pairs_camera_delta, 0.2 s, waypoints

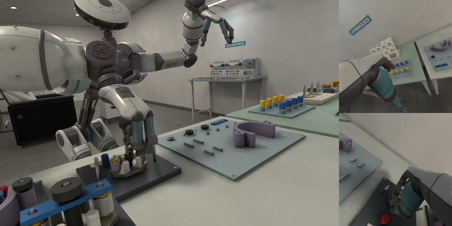R -73 94 483, 8 98 19, 60 11 -79, 7, tips 24 38 133, 26 77 135, 9 54 85. L 239 -371 1046, 8 97 23, -83 -6 55, 119, tips 22 14 152, 30 -130 154, 6 -130 154. Camera 241, -7 -97 -23

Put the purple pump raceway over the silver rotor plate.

R: position x=+0 y=-4 z=-1 grip=+1 thumb thumb_x=+0 thumb_y=+0 thumb_z=+0 index index_x=+0 index_y=+1 index_z=+0 middle middle_x=+0 middle_y=+1 middle_z=+6 | L: position x=+0 y=+0 z=+0
